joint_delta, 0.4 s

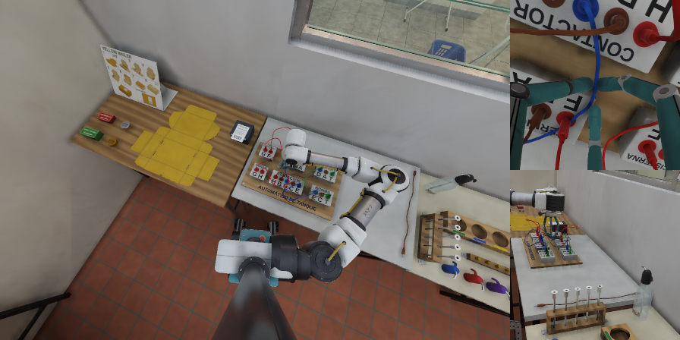R joints 93 48 -93 128 86 -88 16, 484 -143 74, 1 -1 -100, 44 90 0, 17, tips 0 -9 200, 6 3 200, -25 14 200. Torso joints 309. Base. Camera 92 -3 1006, 36 3 -93, 8 -100 0

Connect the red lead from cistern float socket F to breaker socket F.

R526478507449533497427499t500500500i500500500m500500500
